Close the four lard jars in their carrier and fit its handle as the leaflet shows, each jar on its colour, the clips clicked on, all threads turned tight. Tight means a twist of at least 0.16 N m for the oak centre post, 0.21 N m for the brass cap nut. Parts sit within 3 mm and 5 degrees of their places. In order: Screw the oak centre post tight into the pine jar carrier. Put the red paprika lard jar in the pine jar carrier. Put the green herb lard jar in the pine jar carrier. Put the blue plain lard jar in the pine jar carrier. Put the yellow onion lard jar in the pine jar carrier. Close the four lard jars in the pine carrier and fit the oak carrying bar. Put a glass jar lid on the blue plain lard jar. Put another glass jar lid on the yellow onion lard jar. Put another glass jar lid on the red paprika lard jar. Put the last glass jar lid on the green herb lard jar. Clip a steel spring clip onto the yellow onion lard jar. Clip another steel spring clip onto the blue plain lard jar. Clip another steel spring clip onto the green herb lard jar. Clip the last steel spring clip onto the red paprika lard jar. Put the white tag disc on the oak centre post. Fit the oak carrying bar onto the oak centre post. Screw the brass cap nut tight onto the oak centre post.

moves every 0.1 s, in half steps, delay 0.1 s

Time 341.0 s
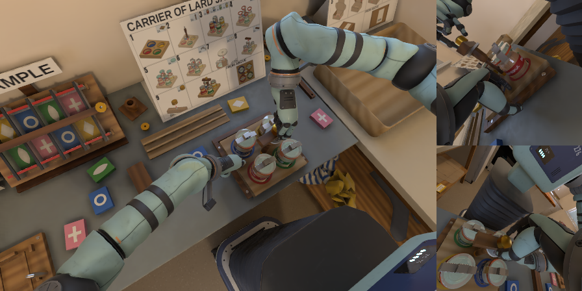C566 R542618317500600499512499401021t513516605i513563605m505537562e608584335 L518656301519598511417522449022t513485604i512436605m506464562e453591230

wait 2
R503498501
R504500502
hold
Li501500501
hold
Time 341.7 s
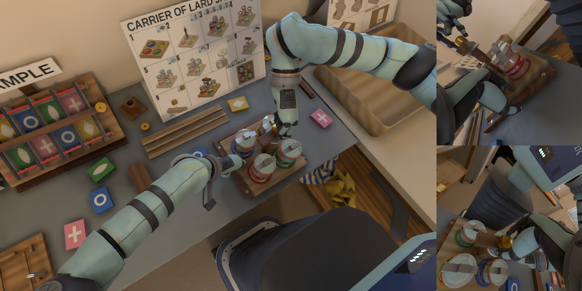C566 R543618317500600500511499401021t513516605i513563605m505537562e608584336 L518656301519598511417522449022t513485604i513437605m506464562e453591230

hold
R499498498t500505500i500496500
R499498498501500502500 Li500499500
R499498498501502502500t500505500i500496500 L502508499
R500498500500504500500t500504500i500496500
R502498499500504500500t500501500i499500500
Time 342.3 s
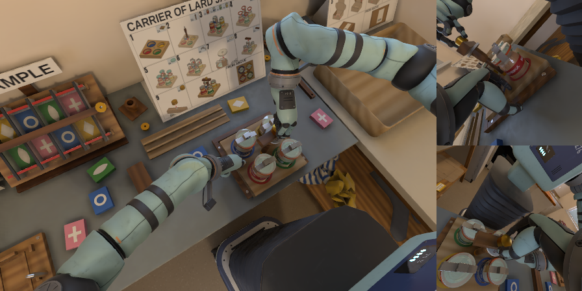C566 R542619317500600500510500401014t513521605i513559605m505537562e608584335 L518656301519598511417522449022t513485604i513436605m506464562e453591230

R503498501500506500500t500504499i500496499m500500499
R503498501500506500500t501508498i501492498m500500497
R502498499500510500500t500510498i501490498
R502496499500532500500t501509498m500500497
R502496499500556500500t501510498i501490498m500500497e542526495
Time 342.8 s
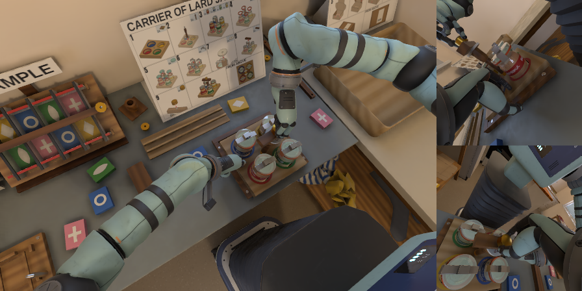C566 R542619317500600500501500400011t513523604i513557605m505537559e609585335 L518656301519598511417522449022t513485604i513436605m506464562e453591230

R503498501501580502500
R503498501501596502500m500500497
R503498501500602500500
R502498499500604500500e567518487
R502498499501604502500t502510497m500500498
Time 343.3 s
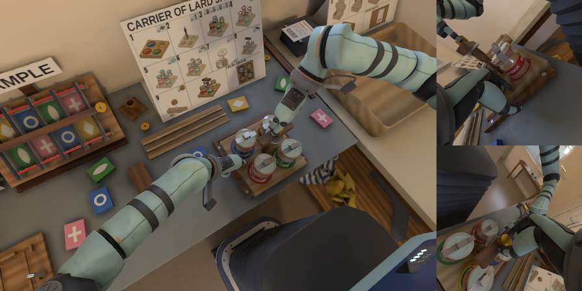C566 R542619317501600501426501433011t512523604i513557605m505537555e626591334 L518656301519598511417522448022t513485604i513436605m506464562e453591230

R503498501499606503500e543506490 L502508499
R502498499499606503500
R502498499500604500500m500501499e494502499
R502498499500604500500 Li500500501
R500498500502606499500
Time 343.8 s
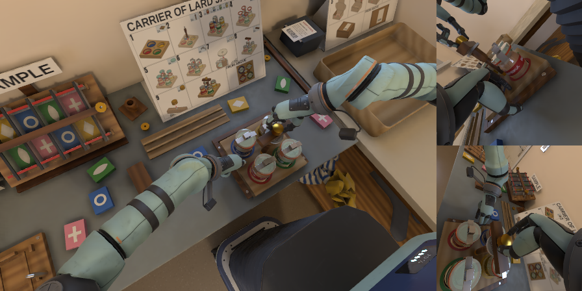C566 R542619317501600499404501527011t513523604i513557605m505538553e634592332 L518656301519598511417522448022t513485604i513436605m506464562e453591230

R502498499502606499500
R502498499502602499500 L502510499
R500496500502586499500
R500496500503566498500
R501496502503538498500e453440512 L502508499i500499500
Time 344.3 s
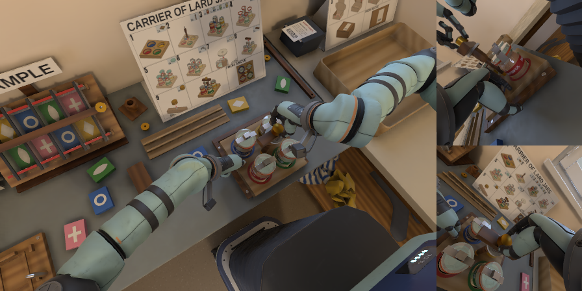C566 R542619316499600499462501593011t513523604i513557605m505538553e615586336 L518656301519598512417522449022t513485604i513437606m506464562e453591230

hold
hold
R503496501499500498500
hold
hold
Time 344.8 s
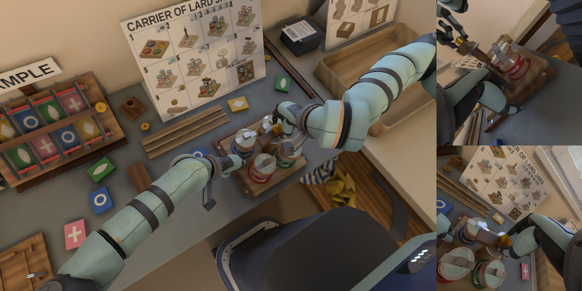C566 R542619317500600500473500596012t513523604i513557605m505538553e609578337 L518656301519598511417522448022t513485604i512436605m506464562e453591230

hold
Li500501500
hold
hold
R503494501
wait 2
R502496499500496500500t502508498i501493498
R502496499500490500500t500503500i500498500e508502502 Li501501500
